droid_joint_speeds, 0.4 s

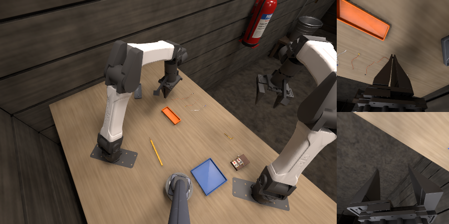R joints -1 26 72 83 87 -1, 398 -297 127, -1 5 -100, -1 100 5, 75. L joints 23 32 79 68 90 1, 399 157 50, 1 0 -100, 37 93 1, 4. Head 14 55. Camera -90 18 635, 56 14 -82, 25 -97 0

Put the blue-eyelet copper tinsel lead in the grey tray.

[0.00, 0.00, 0.00, 0.00, 0.00, 0.00, 0.00, -0.34, -0.14, -0.35, 0.42, 0.00, 0.30, 0.97, 0.00, 0.00]
